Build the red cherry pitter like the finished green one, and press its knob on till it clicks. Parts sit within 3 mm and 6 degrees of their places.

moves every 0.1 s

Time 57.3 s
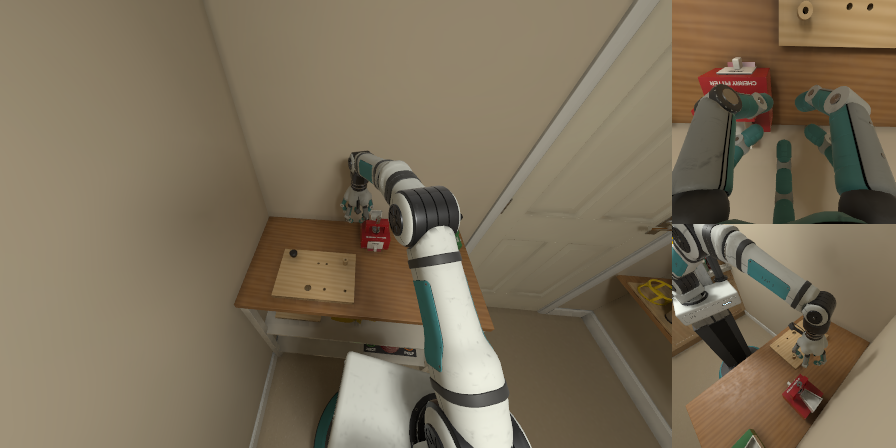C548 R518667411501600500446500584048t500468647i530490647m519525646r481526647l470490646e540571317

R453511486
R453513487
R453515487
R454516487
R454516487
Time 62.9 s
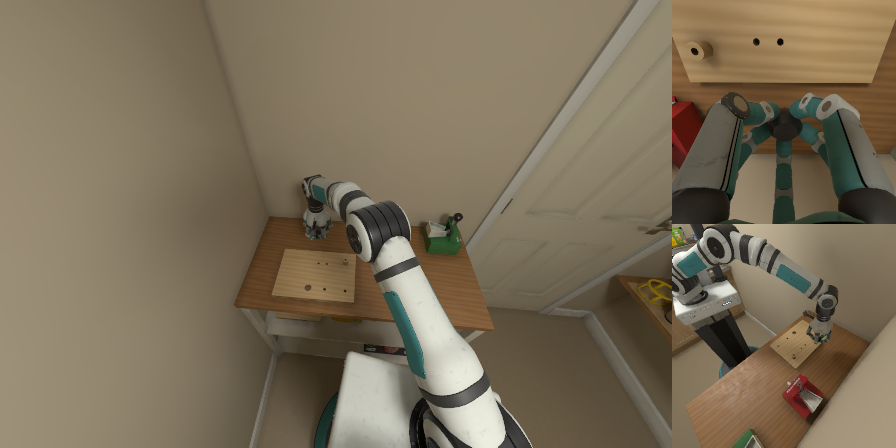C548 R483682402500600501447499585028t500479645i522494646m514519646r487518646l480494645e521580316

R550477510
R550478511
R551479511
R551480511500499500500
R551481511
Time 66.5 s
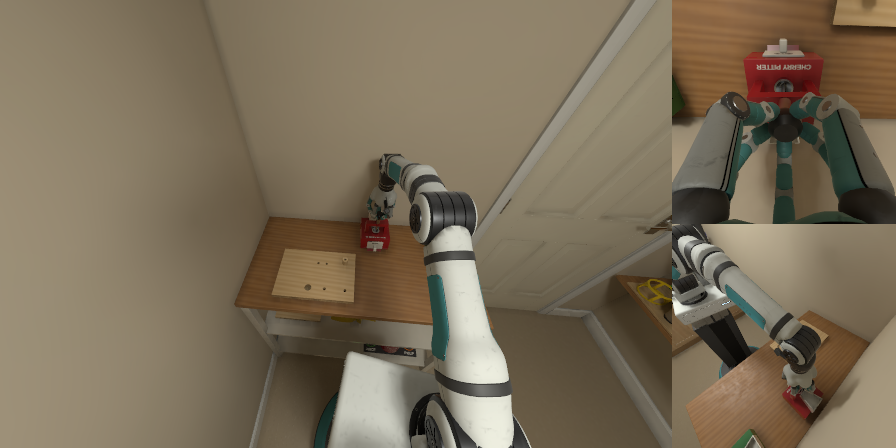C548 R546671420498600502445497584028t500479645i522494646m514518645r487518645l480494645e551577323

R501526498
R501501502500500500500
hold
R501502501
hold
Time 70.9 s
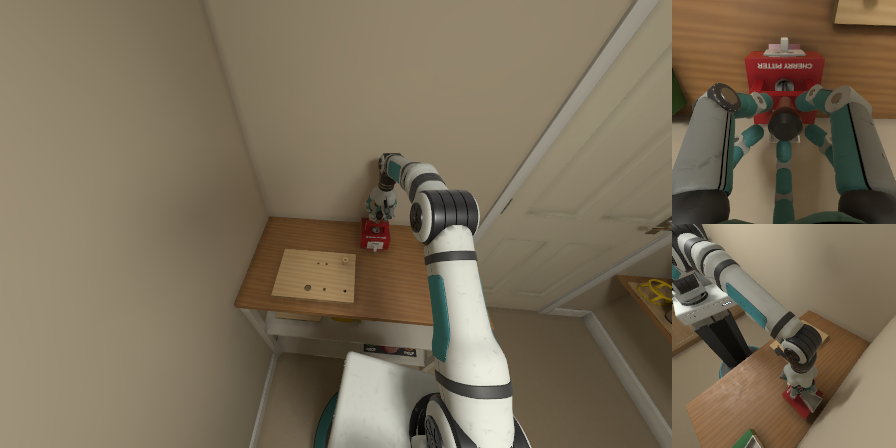C548 R546670419499600502445498584048t500468646i531490646m519526646r481526646l470490646e551574320

R501475496
R500470487
R498470476
R497472463
R497475455
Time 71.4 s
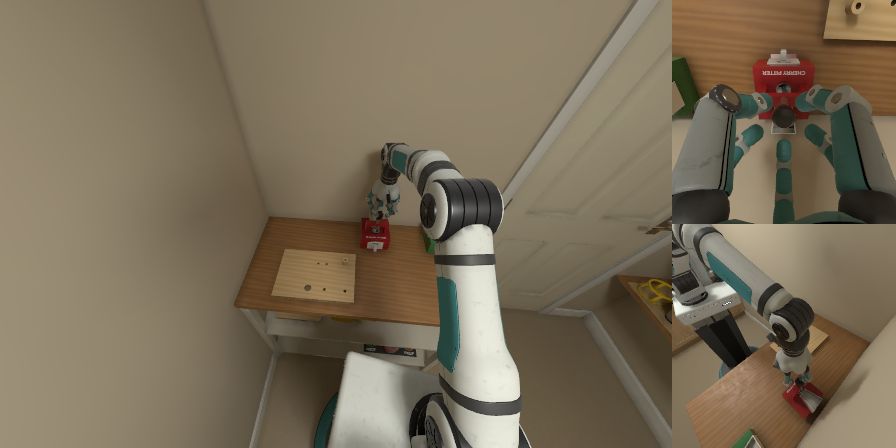C548 R545656409499600503445497584048t500468647i531490646m519526647r481526647l469490647e551560311

R497479454
R497484458
R498490467
R499494477
R500498488
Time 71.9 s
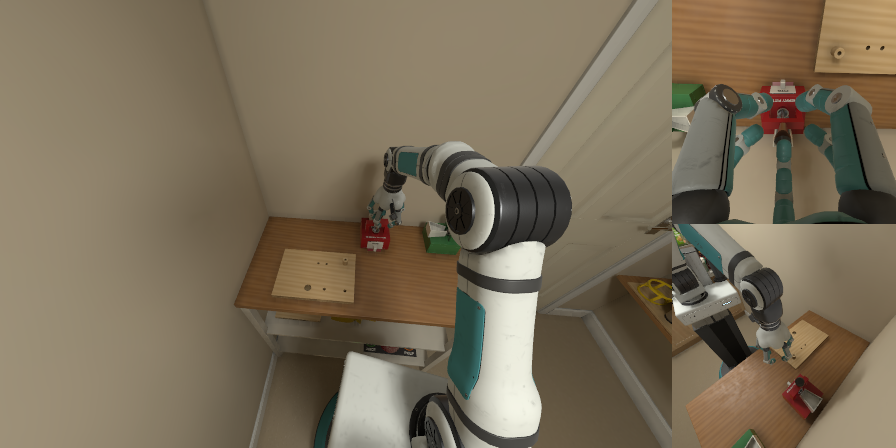C548 R544649390499600503445497584048t500468647i531490646m519526647r481526647l469490647e551545295

R500499495
hold
hold
hold
hold
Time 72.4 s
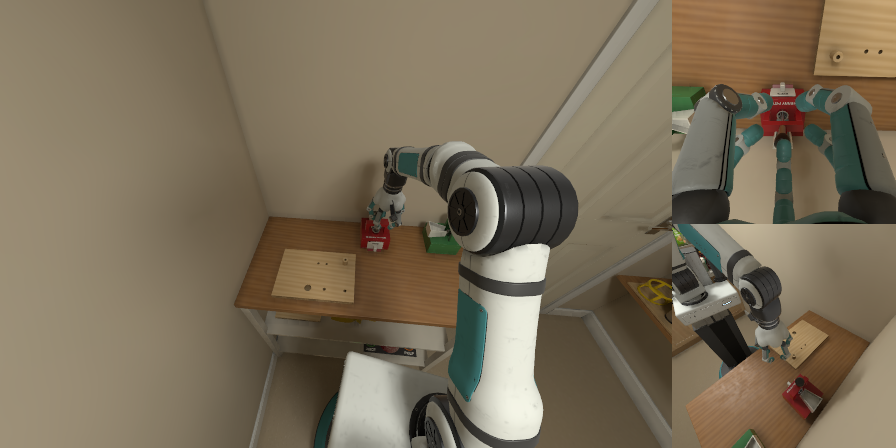C548 R544649389499600502445498584048t500468647i531490646m519526647r481526647l469490647e551545294

hold
R501499499
hold
hold
hold
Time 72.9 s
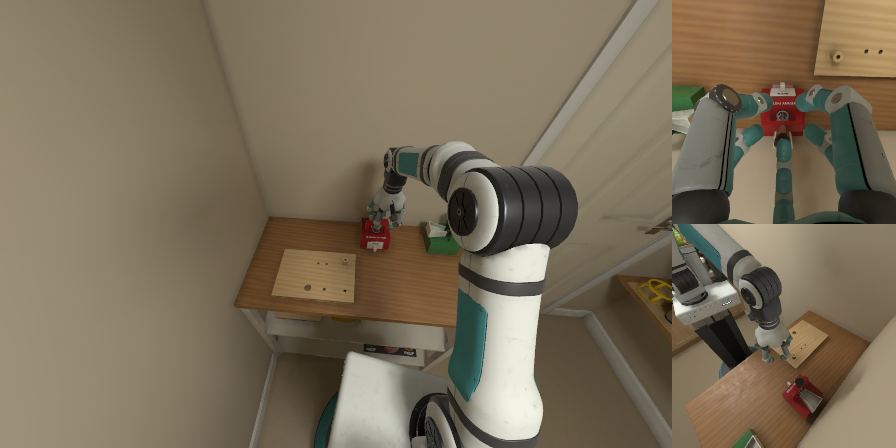C548 R544649389499600502445498584048t500468647i531490646m519526647r481526647l469490647e551545294

done
